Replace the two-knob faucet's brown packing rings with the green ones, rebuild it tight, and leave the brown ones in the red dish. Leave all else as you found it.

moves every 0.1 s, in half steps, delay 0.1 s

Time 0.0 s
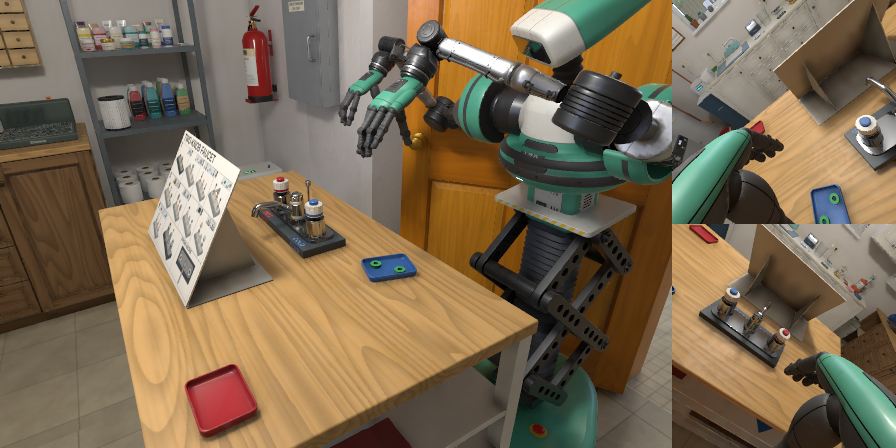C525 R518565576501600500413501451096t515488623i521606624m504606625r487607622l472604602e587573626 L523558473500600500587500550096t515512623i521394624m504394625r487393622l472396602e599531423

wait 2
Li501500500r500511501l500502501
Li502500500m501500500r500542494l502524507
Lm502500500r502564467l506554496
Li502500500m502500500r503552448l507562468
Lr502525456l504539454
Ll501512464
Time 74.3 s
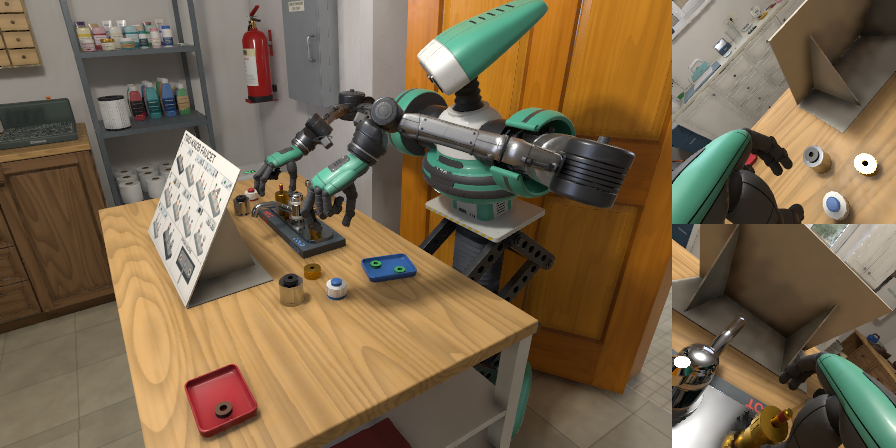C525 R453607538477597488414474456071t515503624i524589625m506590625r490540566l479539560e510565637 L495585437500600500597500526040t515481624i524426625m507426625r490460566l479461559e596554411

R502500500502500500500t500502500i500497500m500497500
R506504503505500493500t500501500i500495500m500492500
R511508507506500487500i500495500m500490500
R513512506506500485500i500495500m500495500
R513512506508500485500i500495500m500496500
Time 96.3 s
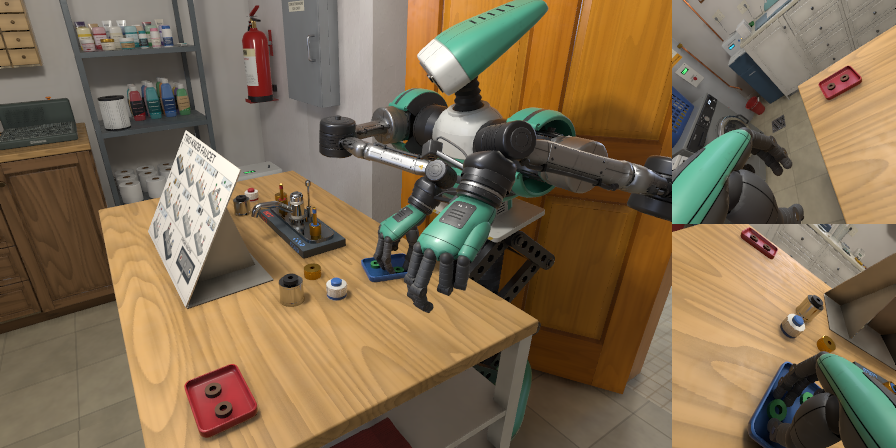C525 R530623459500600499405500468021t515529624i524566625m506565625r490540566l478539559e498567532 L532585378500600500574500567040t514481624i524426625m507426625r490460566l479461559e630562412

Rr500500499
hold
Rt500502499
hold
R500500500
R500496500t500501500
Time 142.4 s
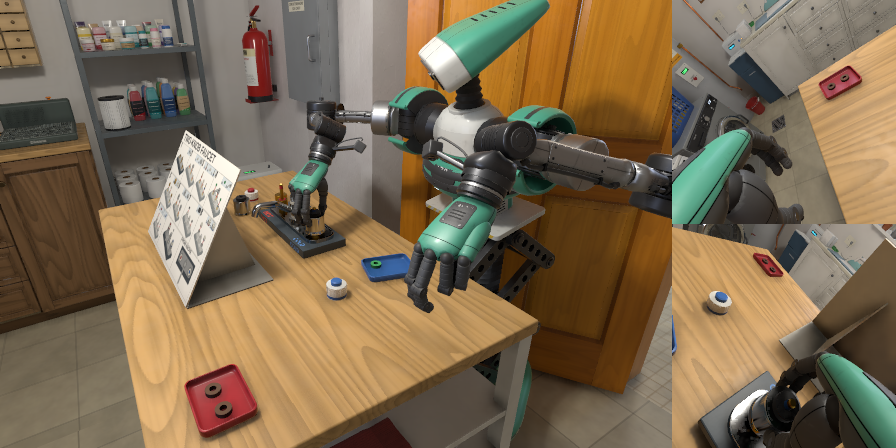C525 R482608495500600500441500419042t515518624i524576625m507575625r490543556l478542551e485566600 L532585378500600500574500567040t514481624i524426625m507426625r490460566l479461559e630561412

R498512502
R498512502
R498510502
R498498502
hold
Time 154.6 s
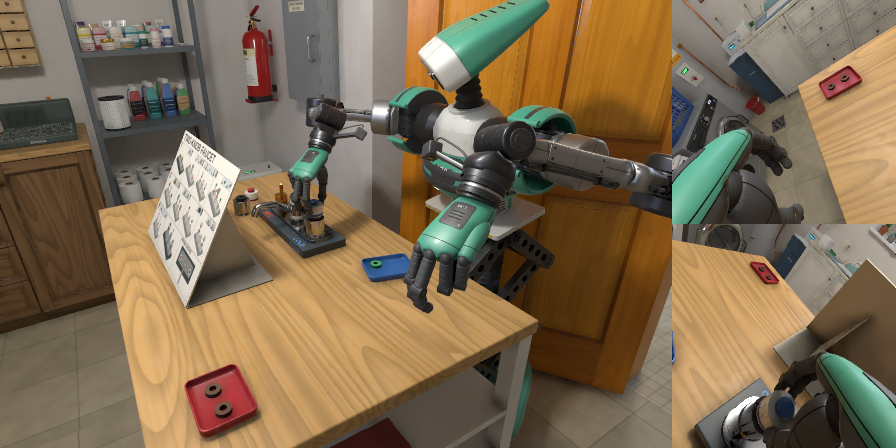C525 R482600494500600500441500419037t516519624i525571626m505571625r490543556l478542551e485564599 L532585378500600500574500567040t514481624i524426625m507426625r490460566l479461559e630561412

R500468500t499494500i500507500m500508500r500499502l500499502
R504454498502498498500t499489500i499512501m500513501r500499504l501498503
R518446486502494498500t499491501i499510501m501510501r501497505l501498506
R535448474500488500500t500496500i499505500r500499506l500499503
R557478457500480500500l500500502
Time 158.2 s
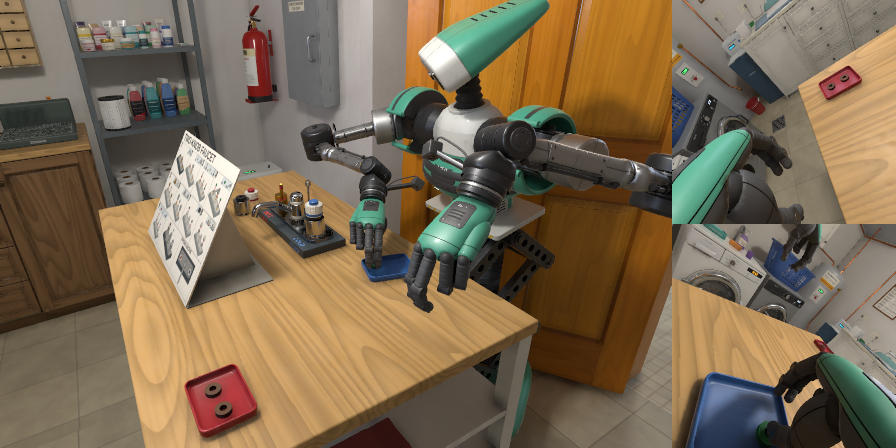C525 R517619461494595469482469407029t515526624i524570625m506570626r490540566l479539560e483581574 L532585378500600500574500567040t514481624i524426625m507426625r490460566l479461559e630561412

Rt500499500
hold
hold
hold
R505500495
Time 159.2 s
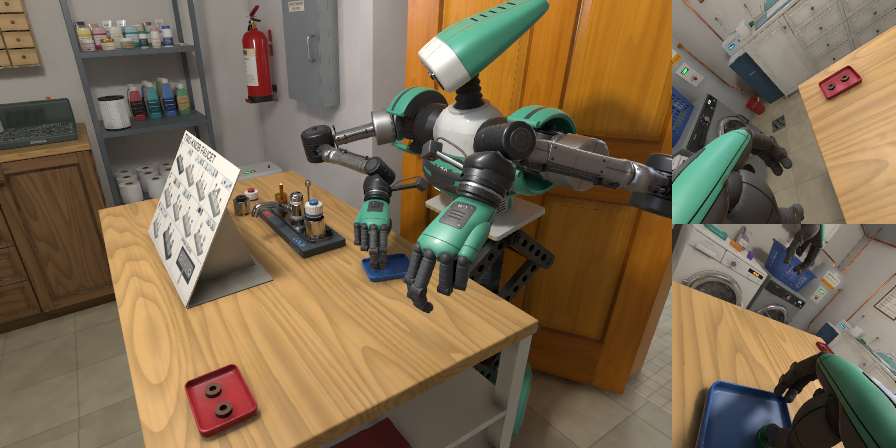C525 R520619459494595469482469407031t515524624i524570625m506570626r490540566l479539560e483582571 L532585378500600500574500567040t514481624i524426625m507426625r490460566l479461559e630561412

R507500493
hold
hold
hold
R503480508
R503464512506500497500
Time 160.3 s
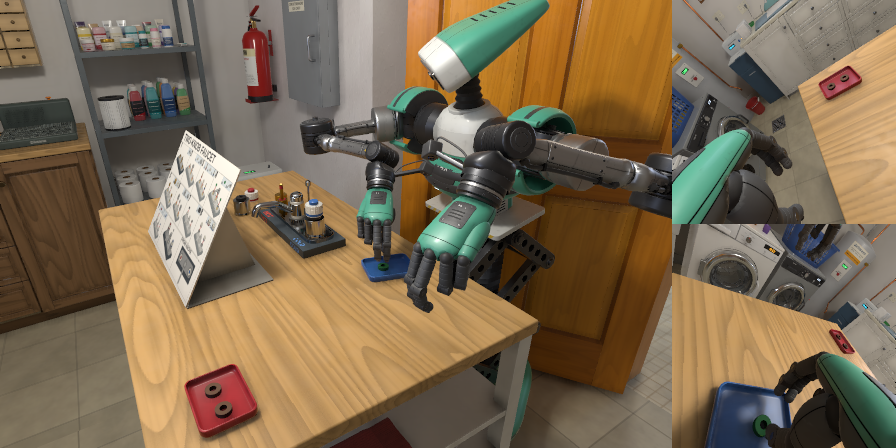C525 R522615462500600495481495402031t515524624i524570625m506570626r490540566l479539560e484572562 L532585377500600500574500567040t514481624i524426625m507426625r490460566l479461559e630561412

R500500504506500499500
R500500502
hold
hold
hold
R498516500
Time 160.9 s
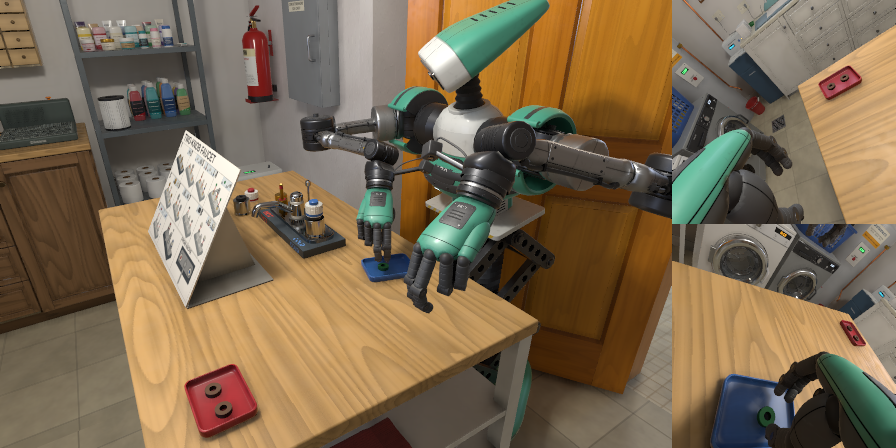C525 R522615463501600500481500402031t515524624i524570625m506570626r490540566l479539560e484571562 L532585378500600500574500567040t514481624i524426625m507426625r490460566l479461559e630561412

R498530500498502498500
R498534500
R500530500500500500500
R500518500
R502506500
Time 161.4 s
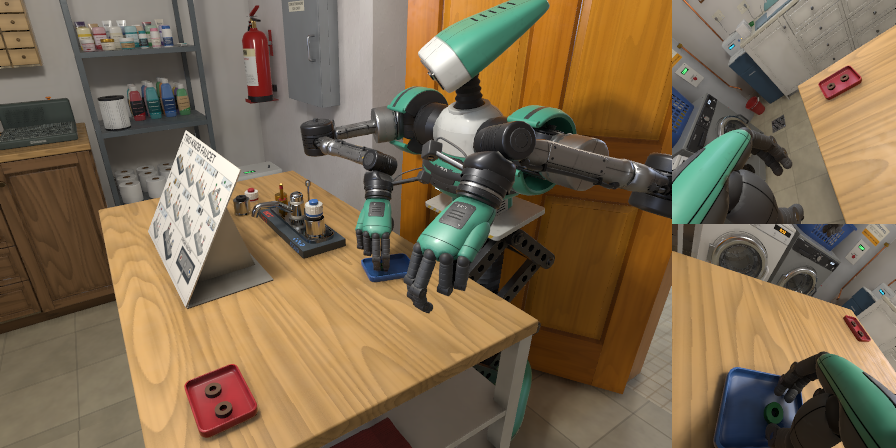C525 R522622463501600500481500402031t515524624i524570625m506570626r490540566l479539560e484575562 L532585378500600500574500567040t514481624i524426625m507426625r490460566l479461559e630561412

R500500500
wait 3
R500502500
hold
Rt500503500i500497500m500497500
Rt500505500i500495500m500495500
Rt500506500
Rt500506500i500495500m500495500
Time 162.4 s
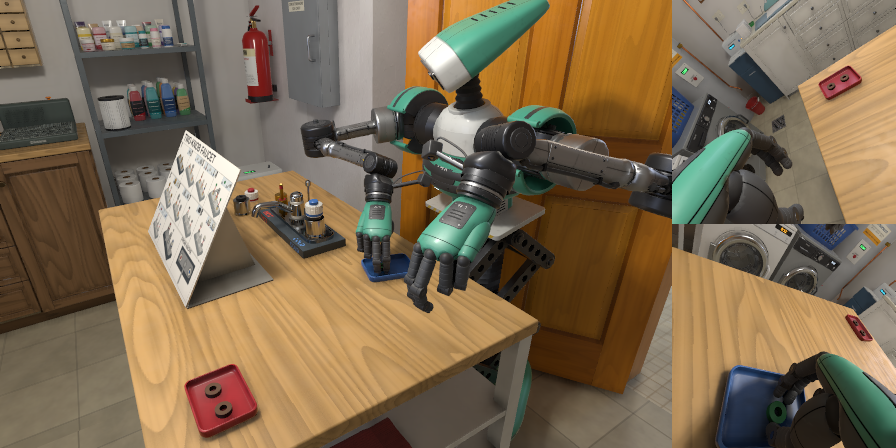C525 R522623463501600500481500402026t515525625i524566625m506566625r490540566l479539560e484575562 L532585378500600500574500567040t514481624i524426625m507426625r490460566l479461559e630561412

Rt500506500m500496500
Rt500502500i499499500m500499500r500500499l500500499
Rt500502499
hold
Rr500500499
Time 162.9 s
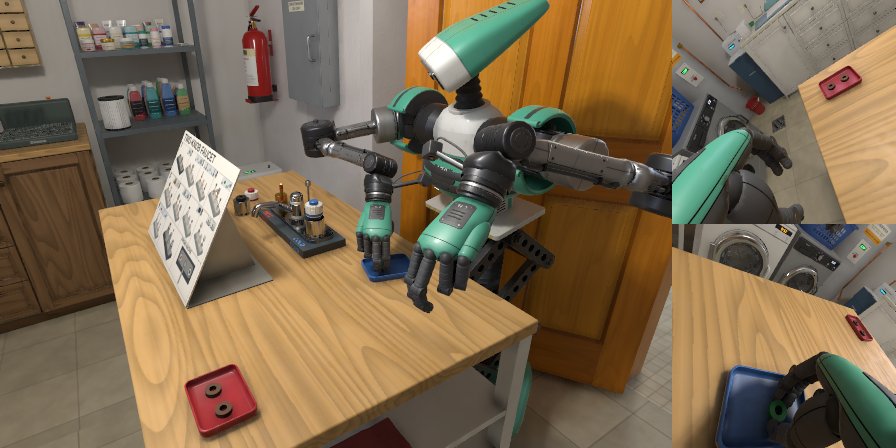C525 R522623463501600500481500402020t515528625i523564626m506564625r490540565l478539559e484575562 L532585378500600500574500567040t514481624i524426625m507426625r490460566l479461559e630561412

Ri500499500l501500499
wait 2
R500500502
R500498502
R500494500
R500490500t500501500
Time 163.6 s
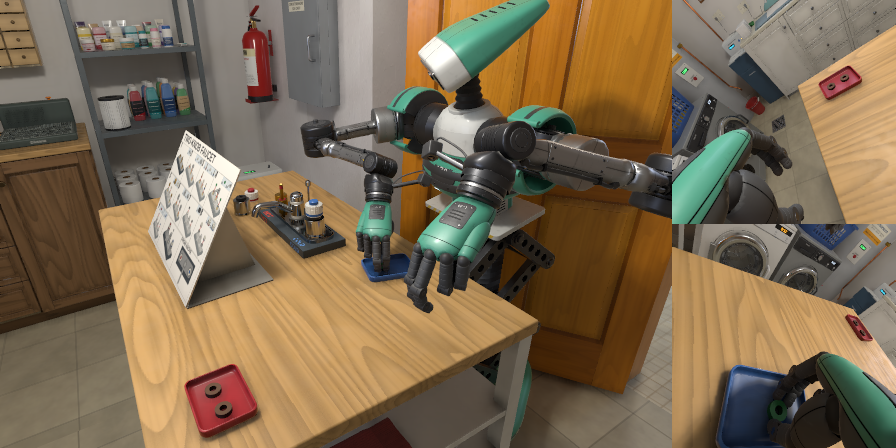C525 R522623463501600500481500402020t515529624i523564626m506564625r490540565l479539558e484575562 L532585378500600500574500567040t514481624i524426625m507426625r490460566l479461559e630561412

R500488500
R500486500
R500486500
R502486500
R502490500
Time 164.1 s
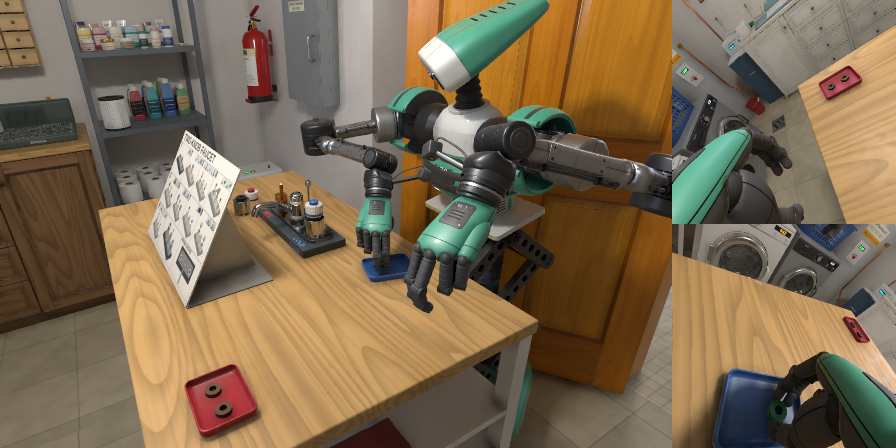C525 R522620463501600500481500402020t515528624i523564626m506564625r490540565l479539558e484574562 L532585378500600500574500567040t514481624i524426625m507426625r490460566l479461559e630561412

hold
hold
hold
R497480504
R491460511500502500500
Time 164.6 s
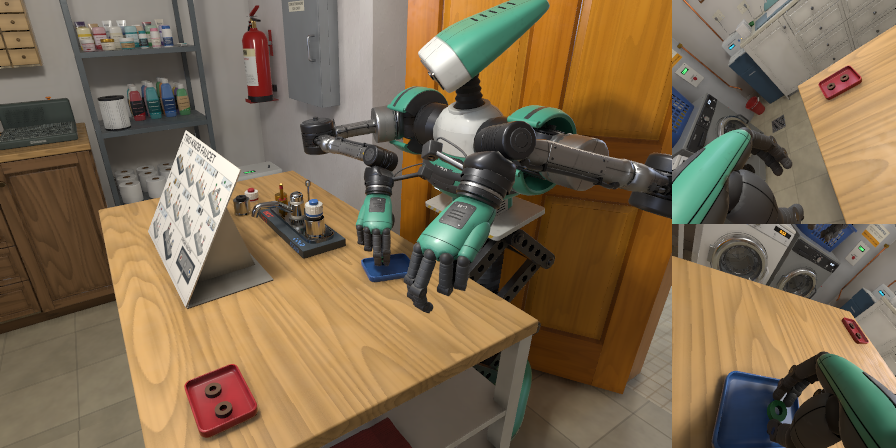C525 R522618463501600500481500402020t515528624i523564626m506564625r490540565l479539558e484573562 L532585378500600500574500567040t514481624i524426625m507426625r490460566l479461559e630561412

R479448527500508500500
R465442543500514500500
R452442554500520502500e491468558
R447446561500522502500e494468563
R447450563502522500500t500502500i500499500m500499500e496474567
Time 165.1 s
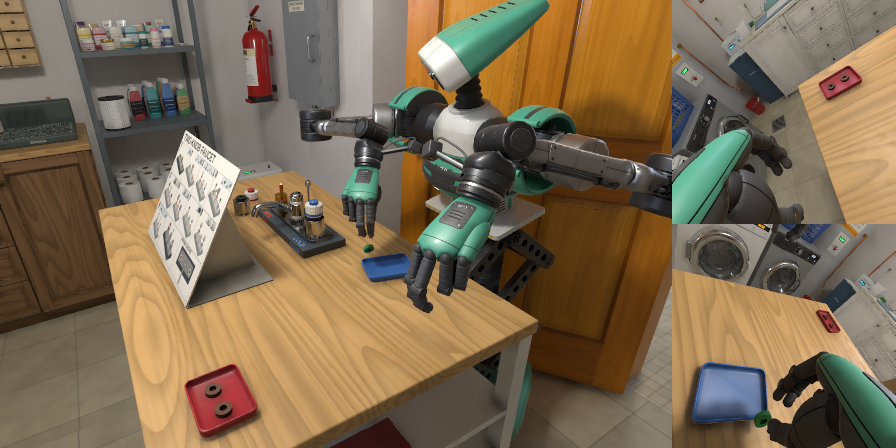C525 R512602475500600499467499406019t515529624i523563626m506564625r490540565l479539558e482565575 L532585378500600500574500567040t514481624i524426625m507426625r490460566l479461559e630561412

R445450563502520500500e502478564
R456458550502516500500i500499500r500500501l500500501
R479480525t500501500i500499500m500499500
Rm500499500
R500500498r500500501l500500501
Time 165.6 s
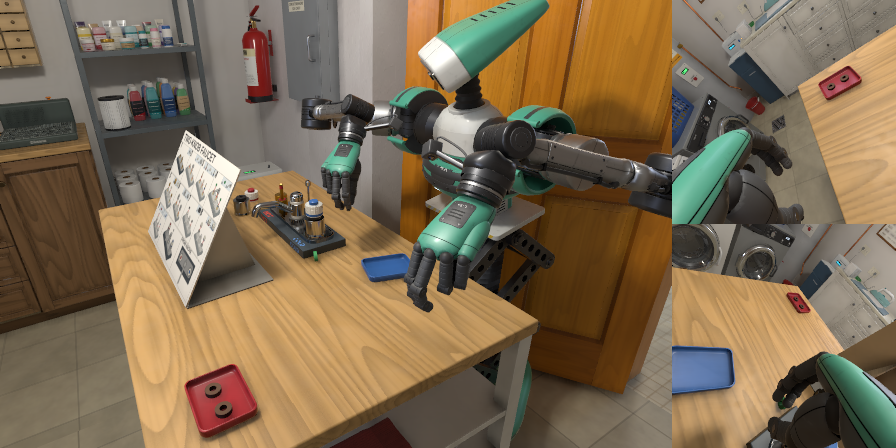C525 R503595485501600500457500410016t515531624i523562626m506563625r490540565l479539559e482562586 L532585378500600500574500567040t514481624i524426625m507426625r490460566l479461559e630561412

hold
hold
R491506495499506506500t500499500i500501500m500501500
R482514486500514514500t500494500i500507500m500507500
R471522477501522522500t500493500i500508500m500508500
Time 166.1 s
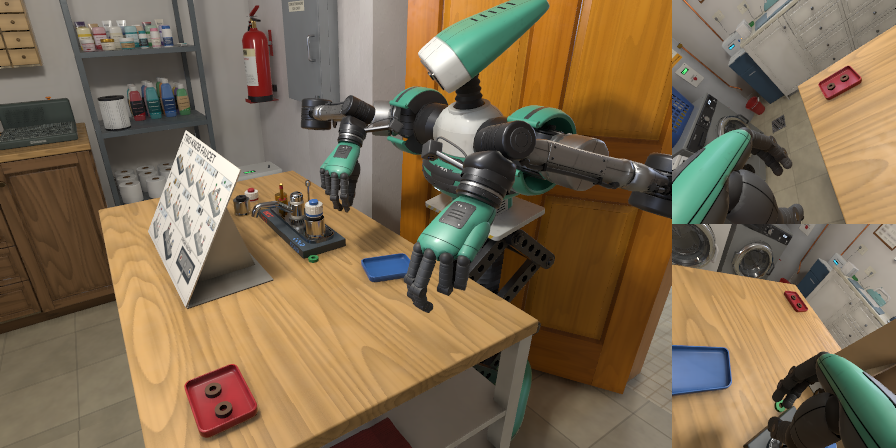C525 R502595484497600500454499411016t515531624i523562626m506563625r490540566l479539560e482562585 L532585378500600500574500567040t514481624i524426625m507426625r490460566l479461559e630561412

R462528470499528528500m500506500
R456532467498530532500
R455536465498532534500
R455538465500534536500
R456540467500534536500e511502426
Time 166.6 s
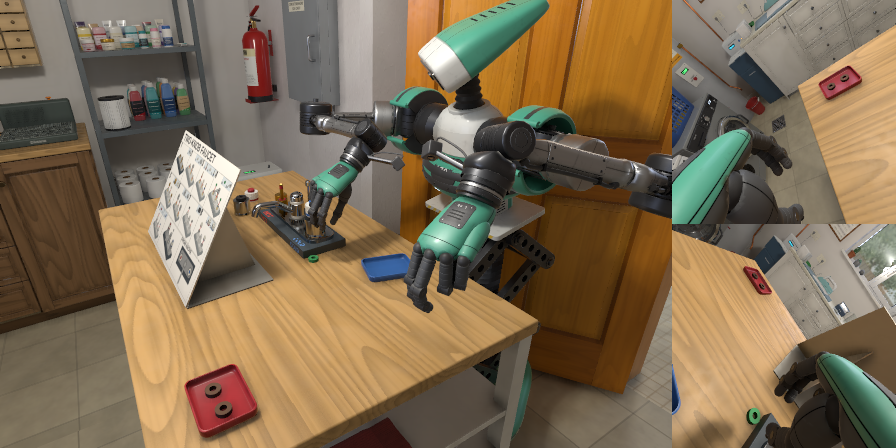C525 R490604476470595504434483427030t515524624i523570626m506570625r490540566l479539560e482562572 L532585378500600500574500567040t514481624i524426625m507426625r490460566l479461559e630561412

R457548475499526528500e511508444
R458554483498518520500e508520465
R465552494e503522488
R478544503
R488524503
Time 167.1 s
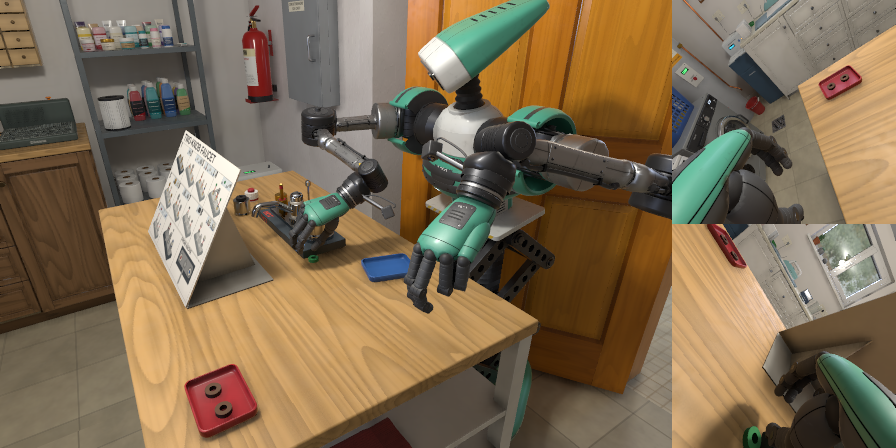C525 R478616472454588510427469439030t515524624i523570626m506570625r490540566l479539560e484566559 L532585378500600500574500567040t514481624i524426625m507426625r490460566l479461559e630561412

hold
hold
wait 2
R500500502
R502504502
R504508501
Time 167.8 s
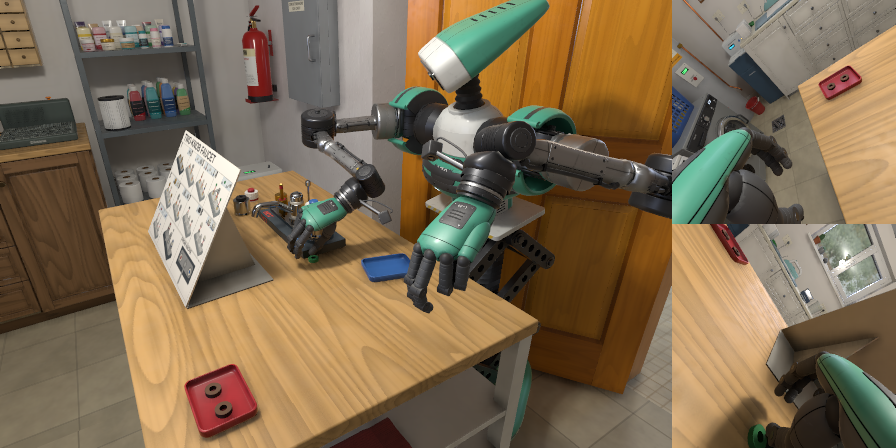C525 R478618472454588510427469439030t515524624i523570626m506570625r490540566l479539560e484567560 L532585378500600500574500567040t514481624i524426625m507426625r490460566l479461559e630561412

R504510501
R502510502
R502508500
R500508500t500499500
R500498502
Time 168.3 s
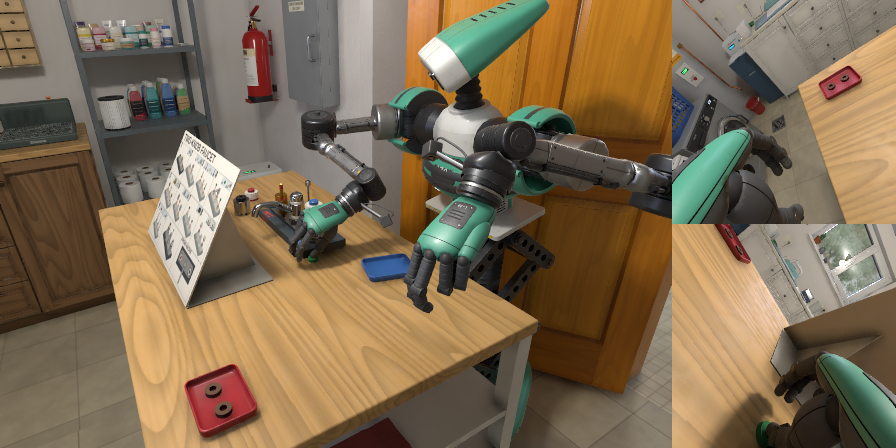C525 R478621472454588510427469439030t515525624i523570626m506570625r490540566l479539560e484568560 L532585378500600500574500567040t514481624i524426625m507426625r490460566l479461559e630561412

hold
R498498500
hold
hold
hold
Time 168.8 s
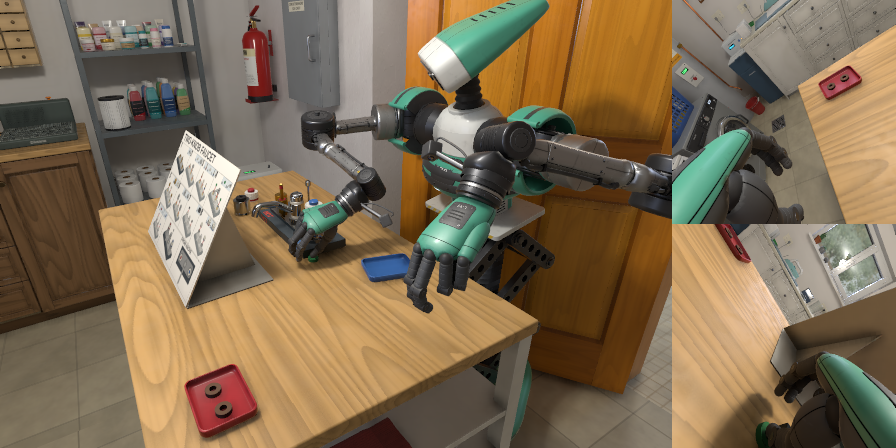C525 R478621472454588510427469439031t515524624i523570626m506570625r490540566l479539560e484568560 L532585378500600500574500567040t514481624i524426625m507426625r490460566l479461559e630561412

R500502500
hold
R501502492
R502502480
R503502473
R503502473
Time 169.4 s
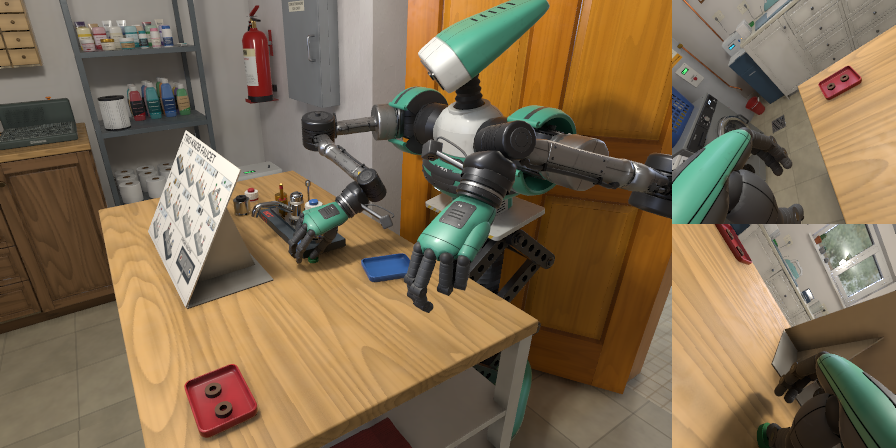C525 R478621470454588510427469439030t514524624i523570626m506570625r490540566l479539560e484569558 L532585378500600500574500567040t514481624i524426625m507426625r490460566l479461559e630561412

R503502473
R503500473t503499501
R501500474
R501498476
R502486484t503499500
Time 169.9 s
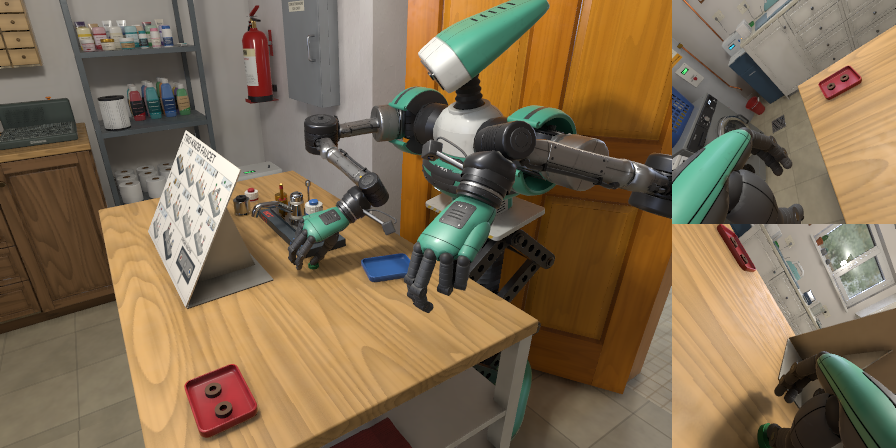C525 R479621463454588511427470439030t514524624i523570626m506570625r490540566l479539560e487570552 L532585378500600500574500567040t514481624i524426625m507426625r490460566l479461559e630561412

R503474496497498494500t503499500
R503474506495494478500t500499500e488486530
R503482512495490460500t499500500
R504488516492486451500
R504492518492484451500
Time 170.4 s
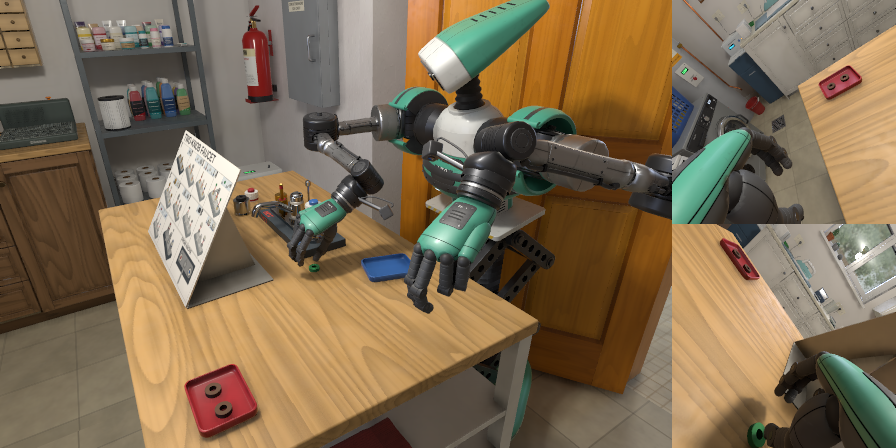C525 R480617462468595507426480436031t516523625i523570626m506570625r490540566l479539560e485568556 L532585378500600500574500567040t514481624i524426625m507426625r490460566l479461559e630561412

R504492514493488461500
R503494508495492472500
R502496504498496484500
hold
R500500500500500500500
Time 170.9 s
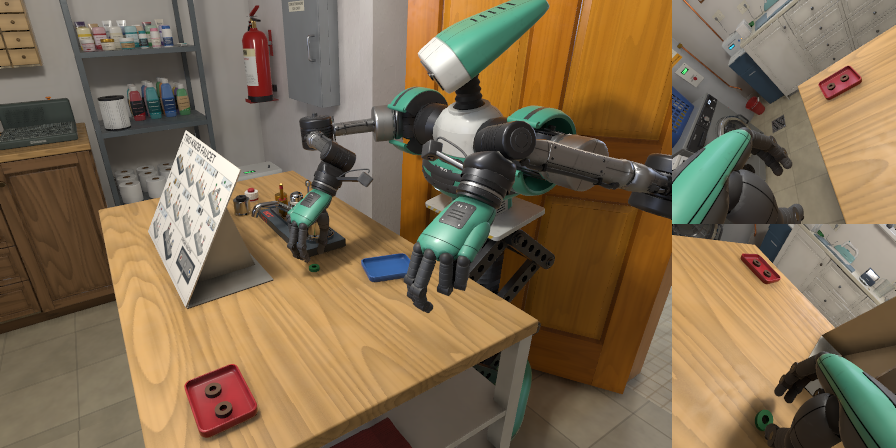C525 R482615464500600500429500430031t516523625i523570626m506570625r490540566l479539560e483571567 L532585378500600500574500567040t514481624i524426625m507426625r490460566l479461559e630561412

hold
R500502502
R500516504500504498500
R501532508498506498500
R501538506e501512506
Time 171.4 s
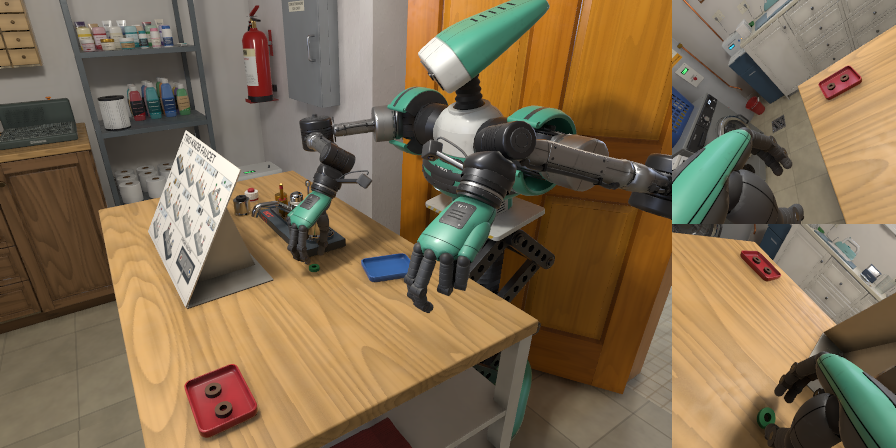C525 R483618465501600500428500431031t516523625i523570626m506570625r490540566l479539560e483572567 L532585378500600500574500567040t514481624i524426625m507426625r490460566l479461559e630561412

R500536502500502500500
R500520500
R502506500
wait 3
R500502500
hold
hold
Rt500504500i500496500m500498500
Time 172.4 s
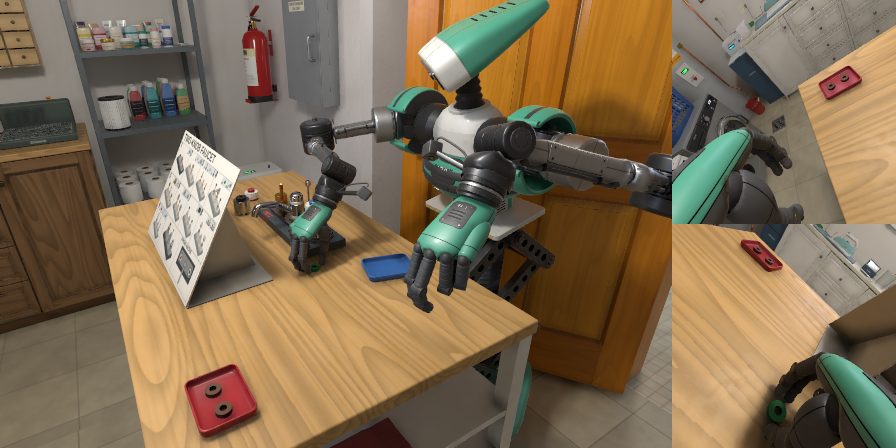C525 R483624465501600499427500432031t515523625i523570626m506570625r490540566l479539560e483575568 L532585378500600500574500567040t514481624i524426625m507426625r490460566l479461559e630561412

Rt500506500i500494500m500495500
hold
Rt500507500i500495500m500495500
Rt500503499i500498500m500499500
Rt500503499r500500499l500500499
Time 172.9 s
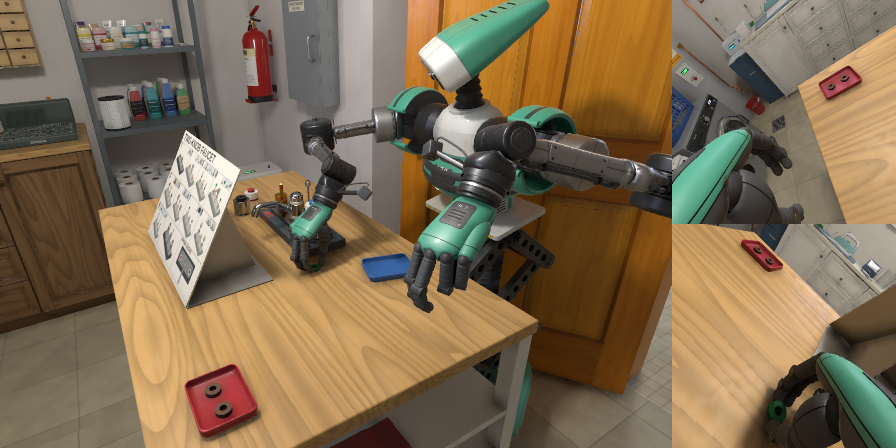C525 R483624465501600499427500432021t515528625i524563626m506564625r490540566l479539560e483575567 L532585378500600500574500567040t514481624i524426625m507426625r490460566l479461559e630561412

Rt500504499i500498499m500499500
Rr500500498
hold
hold
R500500502
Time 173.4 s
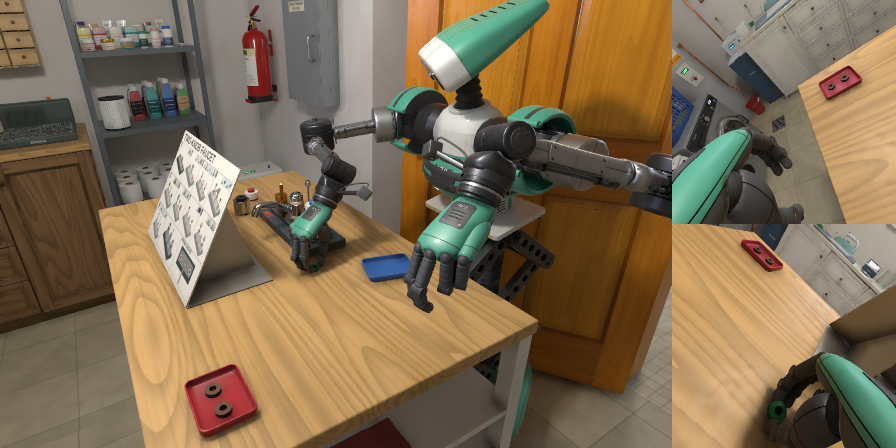C525 R483624465501600499427500432019t515529625i524563625m506563625r490540564l478539559e483575567 L532585378500600500574500567040t514481624i524426625m507426625r490460566l479461559e630561412

R500498502
R498494500
R500490500
R500488500
R500486500
R500484500
R500486500
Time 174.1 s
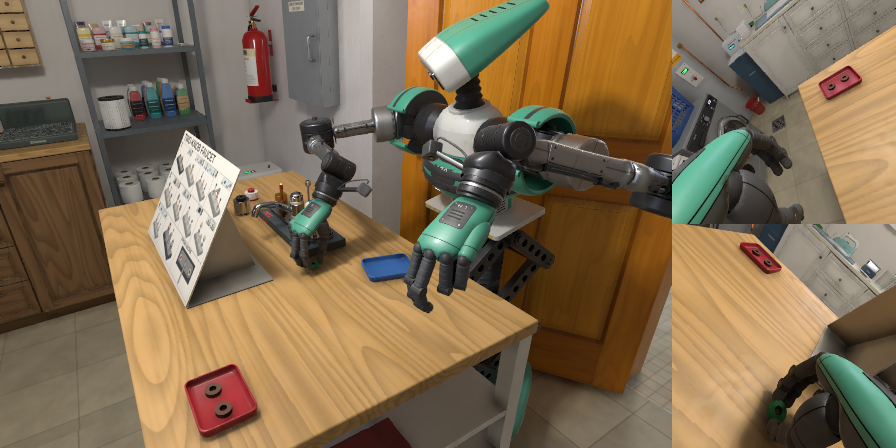C525 R483622465501600499427500432019t515529625i524563625m506563625r490540564l478539559e483574568 L532585378500600500574500567040t514481624i524426625m507426625r490460566l479461559e630561412

R500492500
hold
hold
R502482502
R500462502
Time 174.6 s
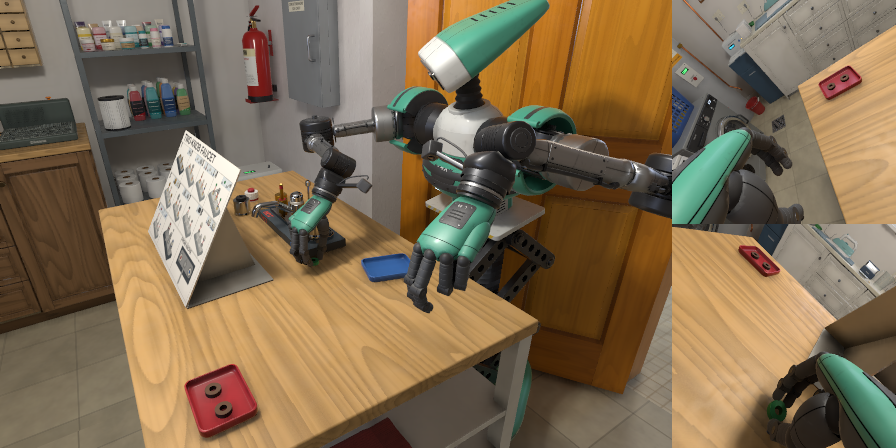C525 R483620465501600499427500432019t515529625i524563625m506563625r490540564l478539559e483573567 L532585378500600500574500567040t514481624i524426625m507426625r490460566l479461559e630561412

R499442506
R496432513
R491426523500502500500e496464519
R486426536500504500500e496462531
R484428546502504500500
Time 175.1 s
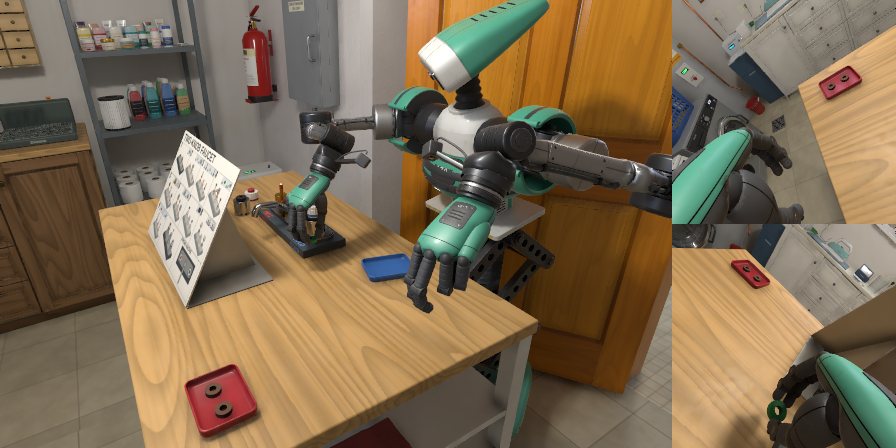C525 R482605468501600499426500433019t515529625i524563625m506563625r490540564l478539559e482567570 L532585378500600500574500567040t514481624i524426625m507426625r490460566l479461559e630561412

R482434553502504502500
R479448561502506502500
R474462570500508500500
R471478576500508500500
R469488578502508500500
